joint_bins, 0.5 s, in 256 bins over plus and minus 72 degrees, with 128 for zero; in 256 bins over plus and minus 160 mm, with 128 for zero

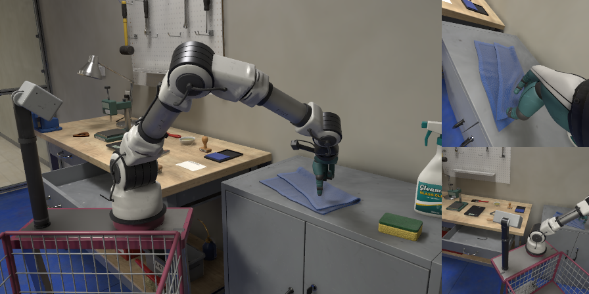R joints 139 42 55 101 5 45 -83, 274 -662 237, 0 0 -100, 97 -24 0, 23, tips 15 21 124, 15 73 125, 6 43 74, -10 40 66. Camera -821 -439 684, 96 6 -28, 6 -100 -3

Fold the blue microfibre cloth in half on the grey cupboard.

109 105 122 151 145 89 166 60 128 128 128 128 128 128 128 128 128 128 128 128
